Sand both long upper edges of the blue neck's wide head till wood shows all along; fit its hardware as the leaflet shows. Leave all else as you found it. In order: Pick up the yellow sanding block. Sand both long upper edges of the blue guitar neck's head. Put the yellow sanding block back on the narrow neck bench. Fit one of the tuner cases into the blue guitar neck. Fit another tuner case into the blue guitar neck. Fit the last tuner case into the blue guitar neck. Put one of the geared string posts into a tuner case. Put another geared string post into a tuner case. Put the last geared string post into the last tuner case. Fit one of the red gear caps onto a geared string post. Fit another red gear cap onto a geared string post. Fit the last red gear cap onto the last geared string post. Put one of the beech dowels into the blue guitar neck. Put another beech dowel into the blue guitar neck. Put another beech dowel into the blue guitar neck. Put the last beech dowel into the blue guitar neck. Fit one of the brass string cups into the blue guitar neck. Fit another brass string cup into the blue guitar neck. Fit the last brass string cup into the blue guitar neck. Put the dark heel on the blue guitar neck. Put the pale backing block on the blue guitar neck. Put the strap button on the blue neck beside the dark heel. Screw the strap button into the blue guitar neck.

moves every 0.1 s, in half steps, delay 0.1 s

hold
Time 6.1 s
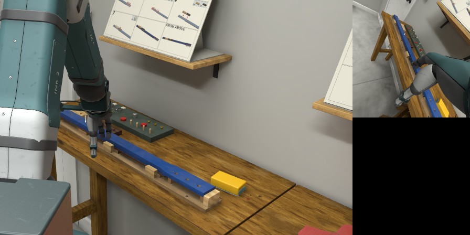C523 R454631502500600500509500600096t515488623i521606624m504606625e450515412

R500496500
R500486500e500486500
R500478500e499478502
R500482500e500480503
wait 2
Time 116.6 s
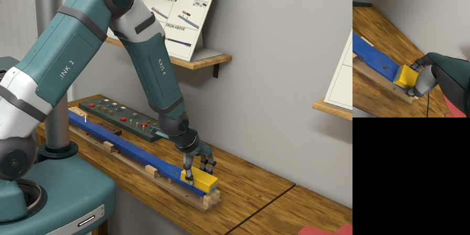C523 R522653498500600500573500568041t504517623i522572625m505576625e470525445

Rt500499500i500501500m500501500
Rt500497500i500503500m500502500
R497502503t501496500i500504500m500504500
Rt505490500i500512500m500511500
Rt510491501i499512500m499512500
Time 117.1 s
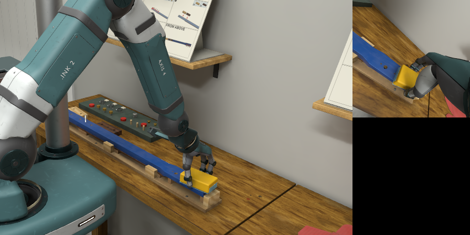C523 R522653498500600500573500568053t505511623i522578625m505581625e470525446

Rt509495501i499508500m499505500
Rt506500501
R505498494500502500500t503503500m500497500
R512498487500504500500
R516498482500506500500m500499500
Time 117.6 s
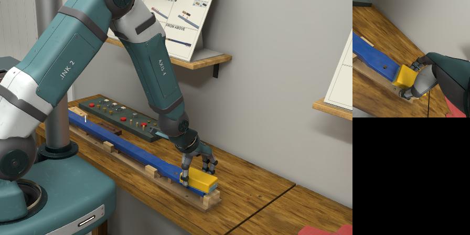C523 R523653497500600500574500567063t514507624i521586625m504586625e470525445

R515498481500506500500
R511498486
hold
R501500499
hold
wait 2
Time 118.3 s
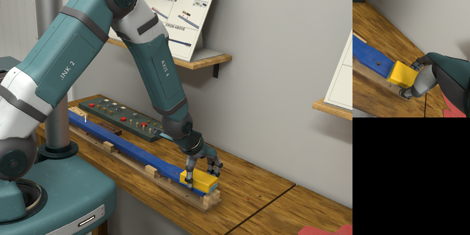C523 R525653495500600500576500565062t515508624i521586625m504586625e471525444

Rt500505500i500495500m500497500
Rt500506500i500494500m500495500
Ri500494500m500495500
Rt500505500i500495500m499500500
Ri500495500m500501500
Rt500499500i500495500
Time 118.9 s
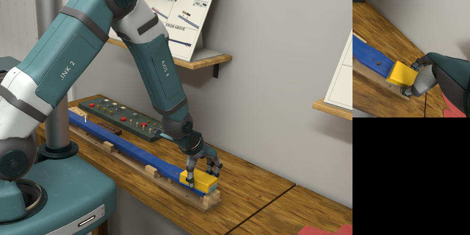C523 R525653495500600500576500565052t515513624i521578625m504583625e471525444

Rt501503500i500498500m500498500
Rt501517498i500490499m500494499
Rt503531494i499483497m500489498
Rt503535491i499478495m500488498
hold
Rt503534490i499476494m500486497
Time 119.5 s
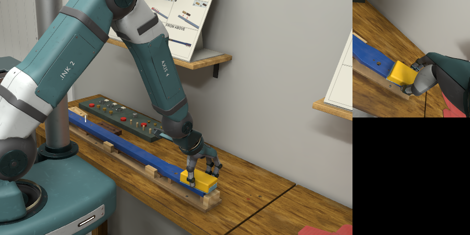C523 R525653495500600500576500565044t515518624i521576625m504580625e471525444

R500500500
Rt502533490
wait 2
R500492500
R500484500
R500480500
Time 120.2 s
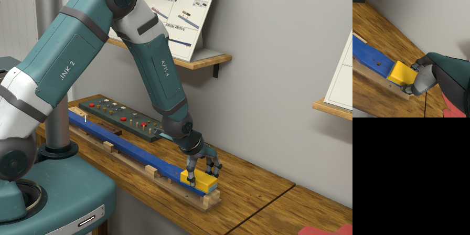C523 R525652495500600500576500565044t515518624i520575625m503579625e470524443

R499482499
R499486499
hold
hold
R500500500
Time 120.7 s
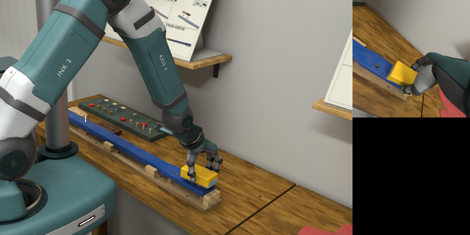C523 R525649495500600500576500565044t515518624i520575625m503579625e469522442

hold
R506500500496500504500t501534489i500477494m501488497
R511502500490498507500
R521502501483498515500
R528504499478496521500
R534506499474496525500
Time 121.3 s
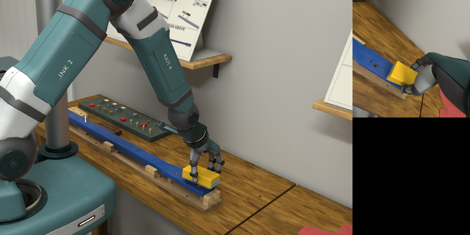C523 R528649495492599491575511565043t515519624i521575625m504580625e472525443

R535506497473496526500
R537506499474494528500
R537506499474494528500
R535506497475494529500
R535508497475494529500
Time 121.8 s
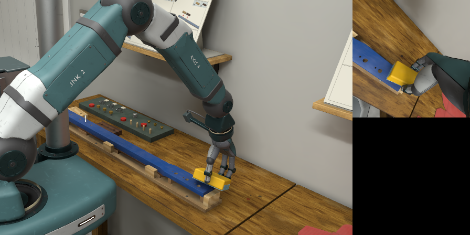C523 R536651494470590468565544562043t514519624i521575625m504580625e482537448

R532508498478494529500
R530508498480494528500
R518512495486496520500
R505516491493498510500
R497512492497500503500
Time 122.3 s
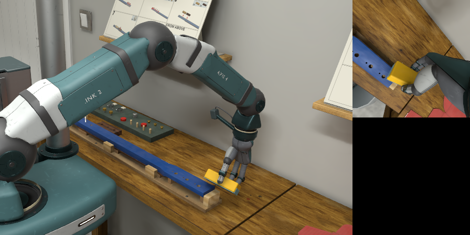C523 R542653492454575452550567555043t514519624i521575625m504580625e491553453

hold
R499502499
hold
R497502500
R490504505500498500500
